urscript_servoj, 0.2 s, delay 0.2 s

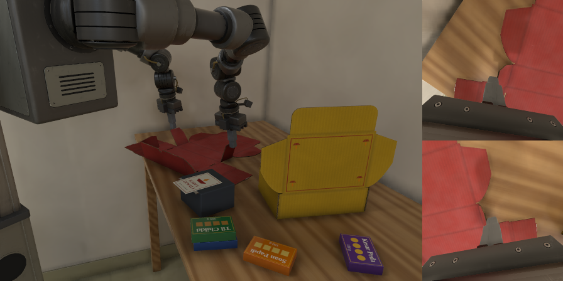R joints 88 9 -121 69 -57 -1 -22, 628 -142 76, 17 -2 -98, -8 -100 1, 0. L joints 87 13 -121 63 -54 4 -40, 655 192 77, 17 0 -99, -9 -100 -1, 0. Torso joints 792. Base. Camera -267 -739 475, 74 58 -34, 62 -79 0
servoj([1.5328, 0.1595, -2.1034, 1.2085, -0.9890, -0.0161, -0.3839]) # right
rq_move(255) # right
servoj([1.5260, 0.2329, -2.1120, 1.1081, -0.9478, 0.0615, -0.7048]) # left
rq_move(255) # left
set_torso([0.792])
set_base([0.000, 0.000, 0.0000])

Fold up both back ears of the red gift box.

servoj([1.5033, 0.0939, -2.0518, 1.1394, -0.9517, 0.0049, -0.3724]) # right
rq_move(254) # right
servoj([1.5026, 0.1779, -2.0525, 1.0931, -0.9307, 0.0757, -0.6612]) # left
set_base([0.000, 0.000, 0.0001])
